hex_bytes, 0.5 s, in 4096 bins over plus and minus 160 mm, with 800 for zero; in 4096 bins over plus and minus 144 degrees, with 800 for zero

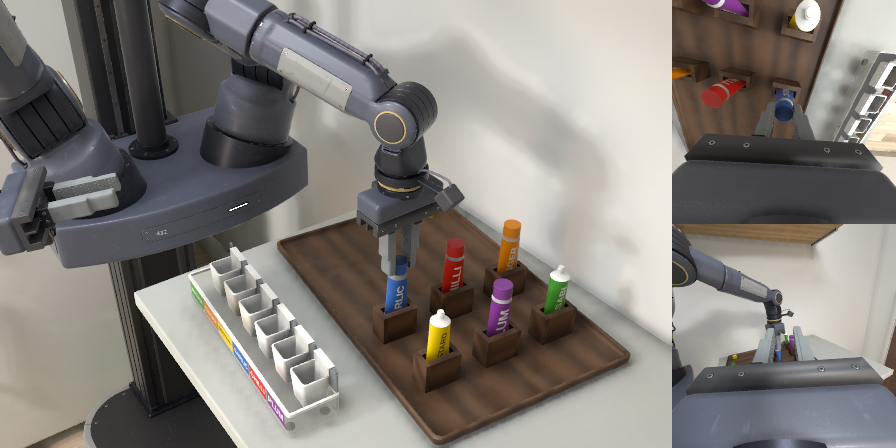R -271 465 778, 98 -15 15, 15 0 -99, 26. L 77 647 883, 0 100 0, -83 0 -56, 24. Base. Camera 782, -1 55 83, 100 2 0

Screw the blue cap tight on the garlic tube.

800800800800800800C4480680C809801801B69CD5800800800
